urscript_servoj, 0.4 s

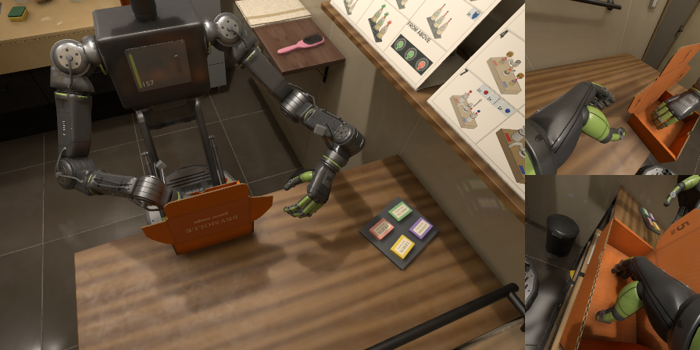R joints 38 20 -45 97 59 -76 -29, 445 -7 836, 1 1 -100, 21 98 1, 86, tips 16 -4 124, 21 96 126, 4 97 124, -13 98 122, -28 98 106. L joints 42 33 -9 76 84 -86 5, 547 230 977, -26 -68 -69, -93 36 1, 55, tips 15 -11 125, 21 -82 126, 4 -81 126, -13 -82 122, -28 -85 109. Torso joints 418. Base. Camera 963 -26 1734, -55 23 -81, 35 93 3
servoj([0.6619, 0.3512, -0.7856, 1.6950, 1.0371, -1.3263, -0.5094]) # right
rq_move(27) # right
set_thumb([0.016, -0.004, 0.124]) # right
set_index([0.021, 0.096, 0.126]) # right
set_middle([0.004, 0.097, 0.124]) # right
set_ring([-0.013, 0.098, 0.122]) # right
set_little([-0.028, 0.098, 0.106]) # right
servoj([0.7311, 0.5847, -0.1501, 1.3230, 1.4584, -1.4992, 0.0822]) # left
rq_move(108) # left
set_thumb([0.015, -0.011, 0.125]) # left
set_index([0.021, -0.082, 0.126]) # left
set_middle([0.004, -0.081, 0.126]) # left
set_ring([-0.013, -0.082, 0.122]) # left
set_little([-0.028, -0.085, 0.109]) # left
set_torso([0.418])
set_base([0.000, 0.000, 0.0000])

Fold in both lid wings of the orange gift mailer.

servoj([0.6491, 0.3525, -0.7922, 1.6747, 1.0344, -1.3182, -0.5235]) # right
rq_move(32) # right
set_thumb([0.015, -0.002, 0.124]) # right
set_index([0.021, 0.097, 0.125]) # right
set_middle([0.004, 0.096, 0.126]) # right
set_little([-0.028, 0.097, 0.106]) # right
servoj([0.7135, 0.4822, -0.1651, 1.3626, 1.3329, -1.3124, 0.3027]) # left
rq_move(107) # left
set_middle([0.004, -0.082, 0.126]) # left
